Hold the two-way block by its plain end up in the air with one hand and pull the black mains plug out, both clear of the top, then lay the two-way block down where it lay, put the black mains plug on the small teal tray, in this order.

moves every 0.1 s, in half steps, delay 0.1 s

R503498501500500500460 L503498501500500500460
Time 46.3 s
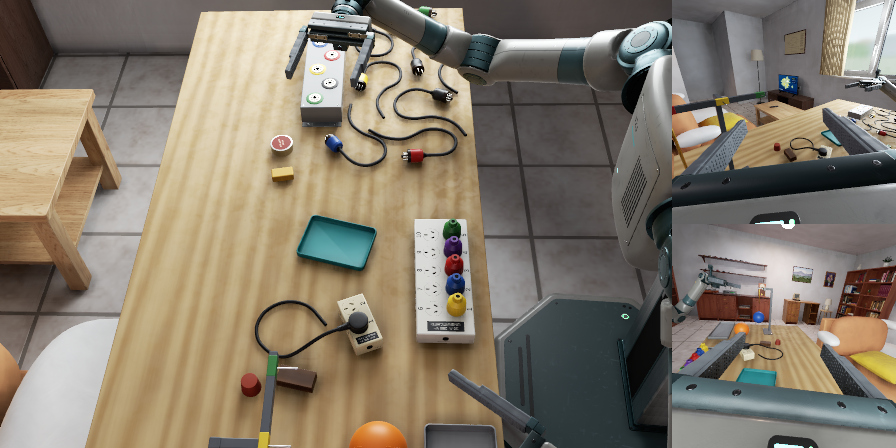C552 R479744536471507405405504529128e573778587 L513727347427507568567486573128e615788313

R503500493503498501460 L498500508500500500460
R505506481504496500460 L490502518499498498460
R507514456510492501481 L471508538498494497460
R511526428515486502500 L453516558497492495500
R513536401523482503500 L436524580496488493500
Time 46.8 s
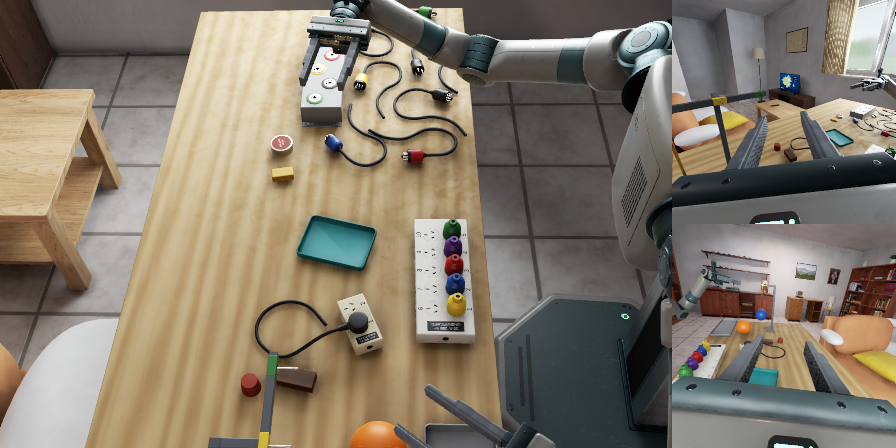C552 R479745531474510404404503527069e572778586 L510728350426508566565486575055e614788313

R516544383526478501500 L424528595493486492500
R517546373529476501500 L420530604492484491500
R516548371529474501500 L418532608492484491500
R517546373530474503500 L422532607493484488500
R516544379529476501500 L426530602493482488500e419438486
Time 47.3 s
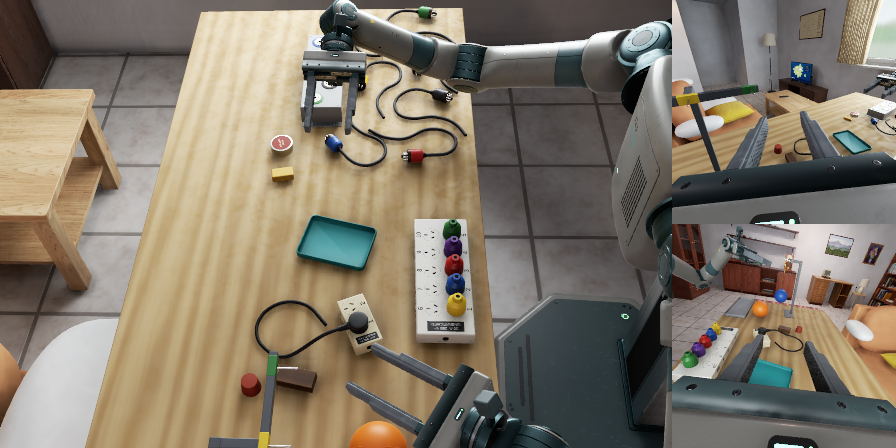C552 R482755506490529405401498510069e564777578 L493735371420517558556485581055e608780309

R516542386527478502500 L435530597493482488500e403456505
R513540394524480502500 L441528592491480489500e388482527
R515538400524480502500 L444528589490480487500e371512556
R514538398524480502500 L448528592489476486500e351532587
R513540394525478503500 L449532598489472481500e337538614
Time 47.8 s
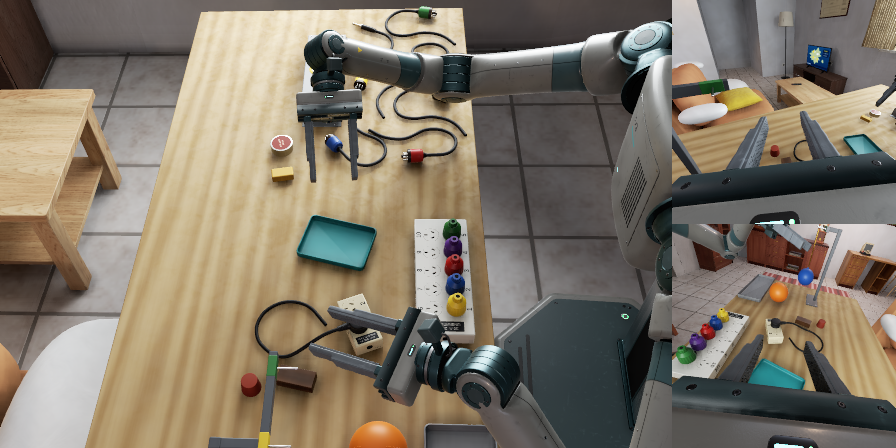C552 R485764482504546412400497494069e554773566 L479742390415528545543486589055e588773311

R514544387527476502500 L457532600487468478500e334524627
R516548383528476504500 L468530598484464477500
R517554380530478503500 L483528589483462475500
R518560382527478502500e460478394 L499526580482462474500e367464624
R517566392523482503500e472488398 L511524568485464474500e386442606
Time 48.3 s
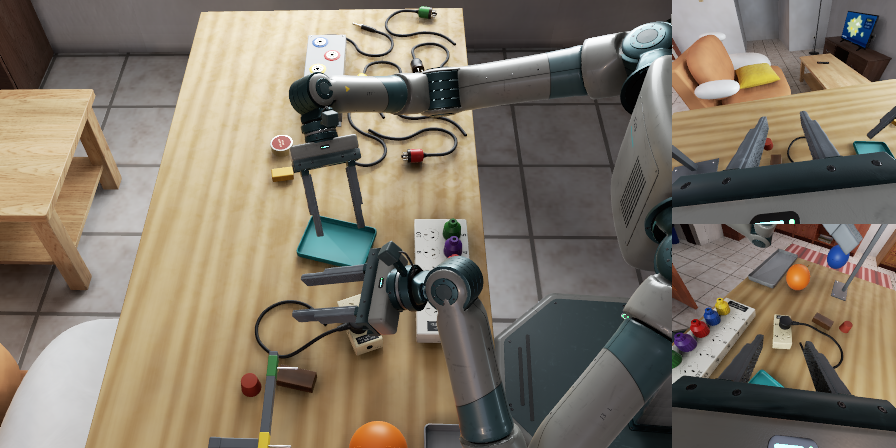C552 R487775457518563424403498476069e544768549 L471750410414546520518490598055e555777336

R518576410517486501500 L514522559483464475500e403432591
R515572435511492503500 L514518547486470480500e424438576
R511560461 L512512535488478484500e446450558
R508538479 L509506523494486490500e468468536
R505518490
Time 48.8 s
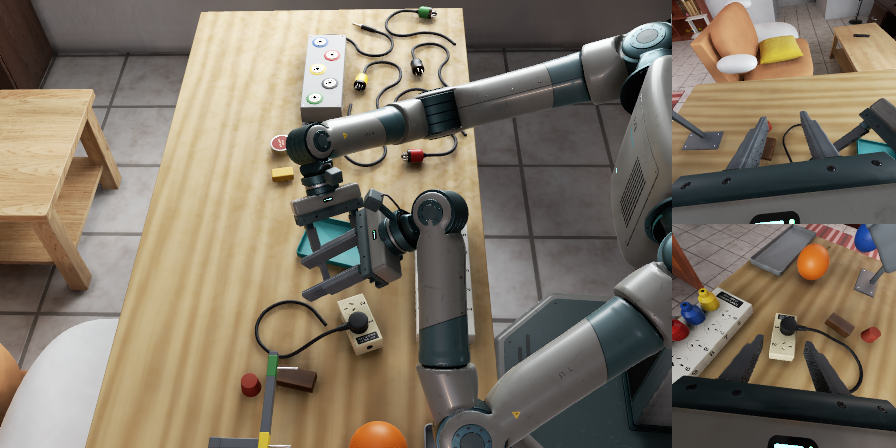C552 R490789442523570433405500468069e541768533 L473754421420559496495499600055e535765355

hold
R503500501
hold
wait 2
L503498501
R504496502 L504496502
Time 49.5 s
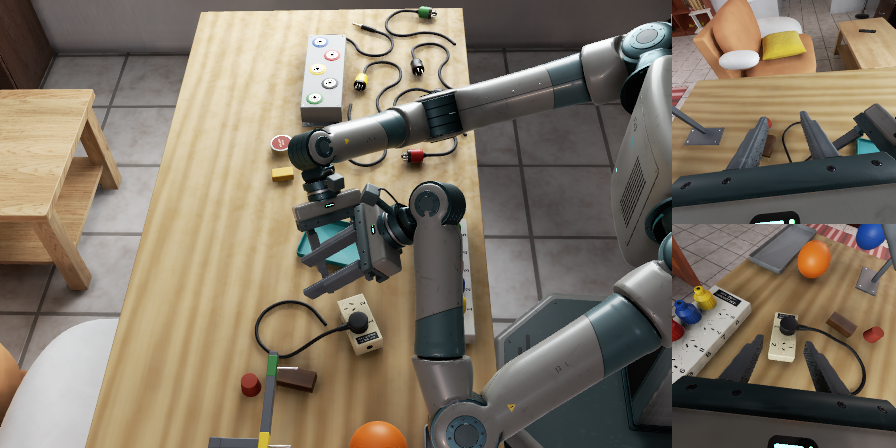C552 R490791441523571433405500468069e541770533 L473755421421561495493500600055e533763357

R505494504
hold
hold
hold
R504510495
R506524487
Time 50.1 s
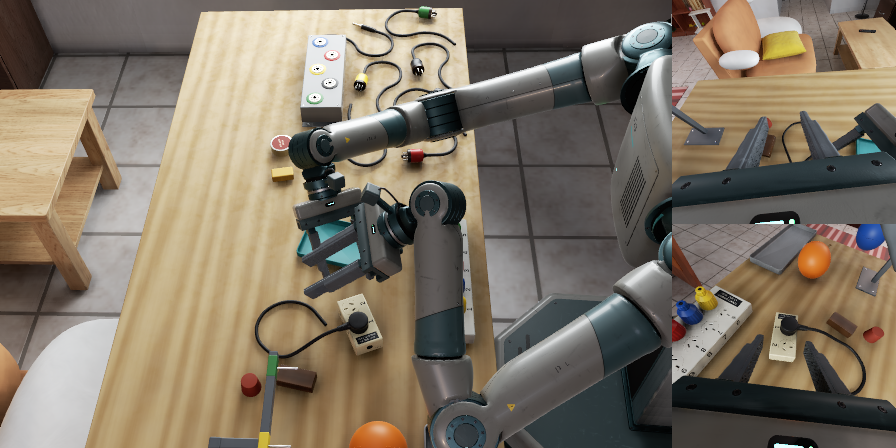C552 R491791441523571433405500468069e541770533 L473755422421561495493500600055e533763357

R510546473
R513562464
R515568459
R516564460
R513552467
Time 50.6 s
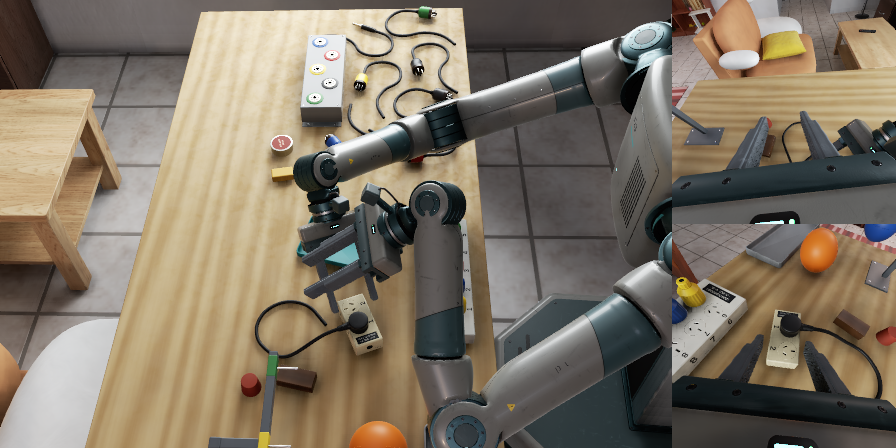C552 R493802434523570433405500468069e543775530 L473755422421561495493500600055e533763357

R511538475
R507522484
hold
hold
R503498501500500500460
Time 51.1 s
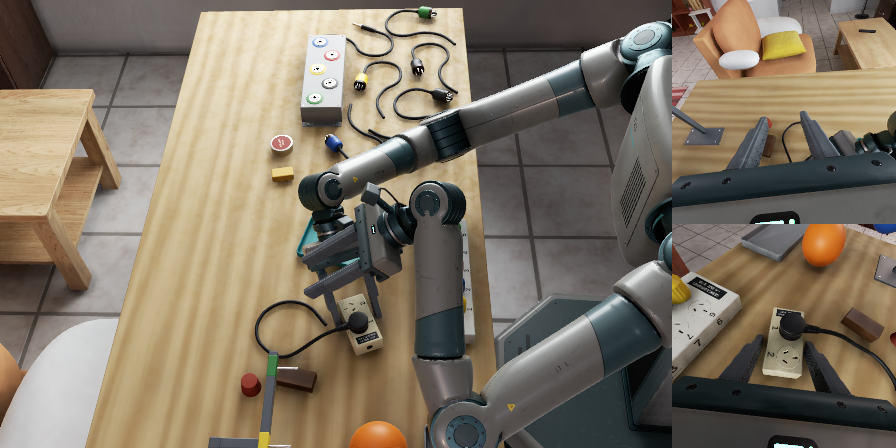C552 R494809430523570433405500468069e545778526 L473755422421561495493500600055e533763357

R503498501500500500460
R503496501500500500460
R502498503500500500490
R502496503500500500490 L504498502
R501488502500500500490 L509500504500500496500e497484495
R499476503 L519502508499500491500e493462485
R497452502 L533506513500500481500e487428475
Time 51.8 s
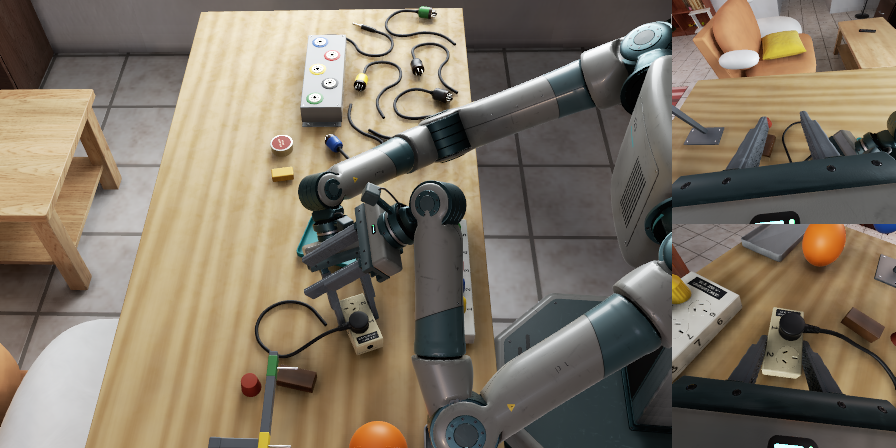C552 R494808430523571433405500468055e545778526 L473755422421561495493500600055e533762357

R493430504 L548510518502500473500e485408474
R485406507 L562514521502500464500e483402480
R480392510 L570516523503500459500e485410490
R479394512 L573516524502500457500e486428499
R481406511 L567514523503500459500e489444504
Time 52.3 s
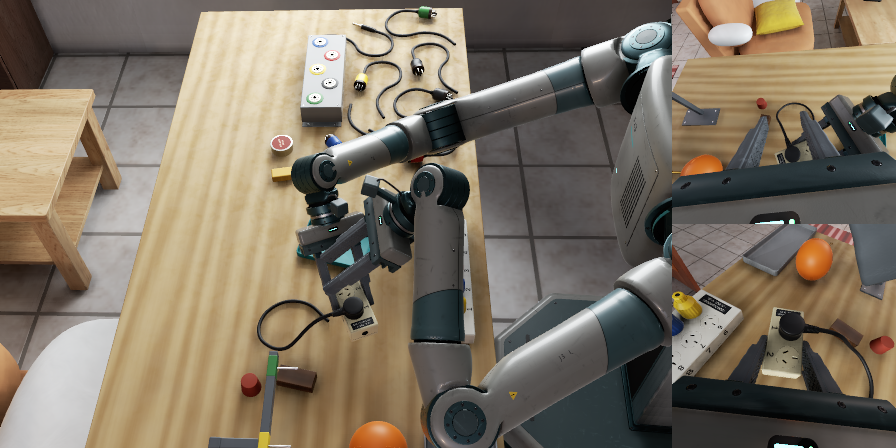C552 R491794431523571433405500468055e541770526 L483758425434575495493500600055e530745353

R485428509 L552510518502502468500e493460504
R490450506 L538506512501502478500e497472502
R496474505 L523502507e498486501
R499486503 L512500504500500493500e499496498
hold
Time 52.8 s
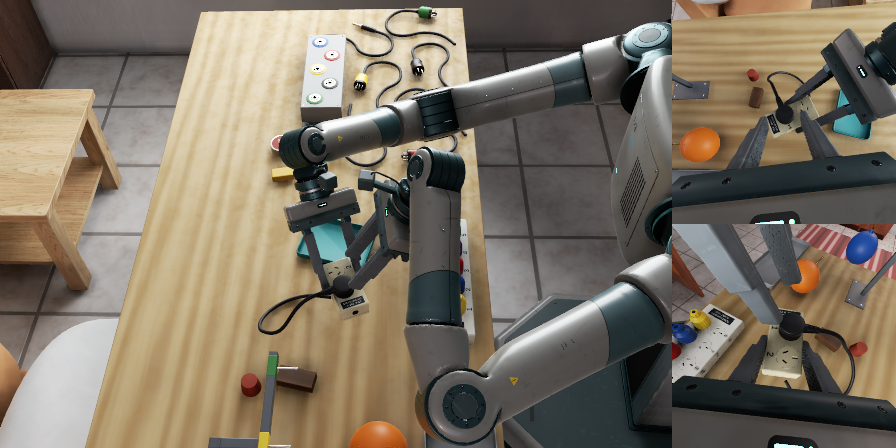C552 R488780432523571433405500468055e537761525 L493760428451587497494501600055e528736354

hold
hold
hold
L499504503e501500495
L494512501e504496488
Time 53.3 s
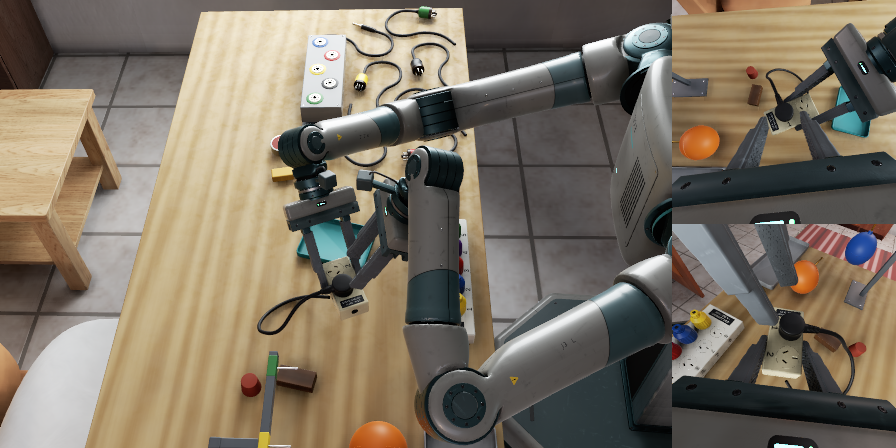C552 R488780432523571433405500468055e537761525 L493760428453588497494500600055e528736354

L487528501e508494481
L479540501e509490480
L477548500e510492478
L478546502e509486480
L482536501e508490481
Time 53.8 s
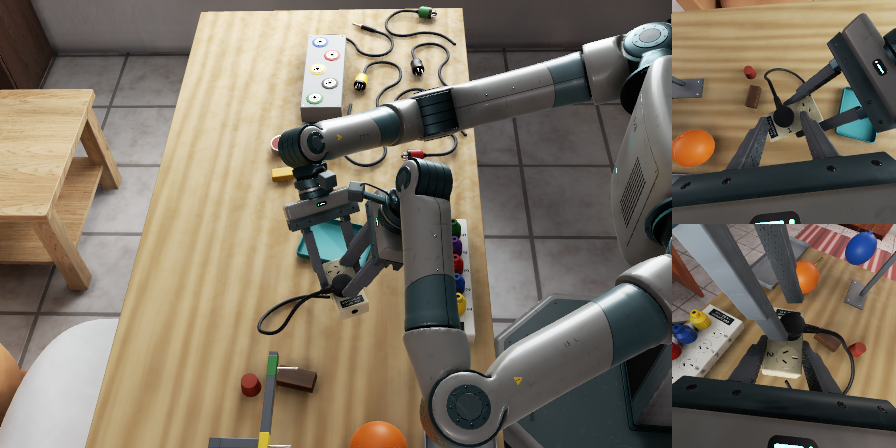C552 R488780432523571433405500468055e537761525 L489768428453588497494501600055e530734351

L488524500e506488487
L496514500e504492491
Le501496497
L501502502
L501498502500500500460
